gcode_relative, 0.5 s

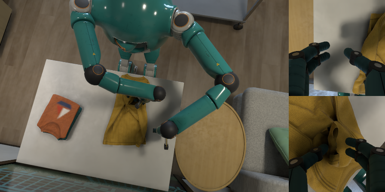R 386 44 43, 1 -57 -82, -40 -75 52, 32, tips 0 -25 145, 12 24 147, -12 24 146. L 548 242 108, -1 1 -100, 9 -100 -1, 26, tips 0 22 145, 12 -21 147, -12 -21 147. Base. Camera 605 156 1179, -20 -4 -98, -17 99 -1

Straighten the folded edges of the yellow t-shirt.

T1 G91 G1 X0.1 Y6.4 Z6.3 A0.0 B0.0 C0.0 S32.3
T2 G91 G1 X0.0 Y0.0 Z0.0 A0.0 B0.0 C0.0 S26.7
